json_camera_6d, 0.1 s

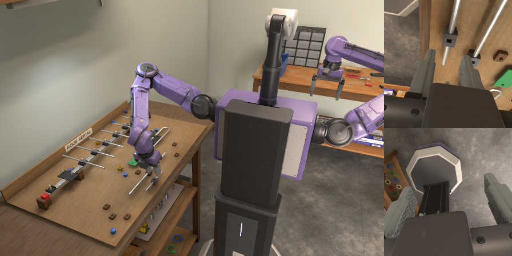R 576 -145 1304, 1 85 52, 92 20 -35, 94. L -157 174 1219, 14 67 73, -91 -20 36, 34. Base. Camera 859, -1 -85 -52
{"right": {"position": [0.576, -0.145, 1.304], "rotation": [0.401, -0.480, 0.780, 0.916, 0.203, -0.346], "gripper": 0.094}, "left": {"position": [-0.157, 0.174, 1.219], "rotation": [-0.385, 0.717, -0.580, -0.912, -0.202, 0.356], "gripper": 0.034}, "base": [0.000, 0.000, 0.000]}

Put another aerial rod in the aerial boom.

{"right": {"position": [0.576, -0.145, 1.304], "rotation": [0.401, -0.480, 0.780, 0.916, 0.203, -0.346], "gripper": 0.094}, "left": {"position": [-0.156, 0.176, 1.222], "rotation": [-0.385, 0.717, -0.580, -0.912, -0.202, 0.357], "gripper": 0.034}, "base": [0.000, 0.000, 0.000]}
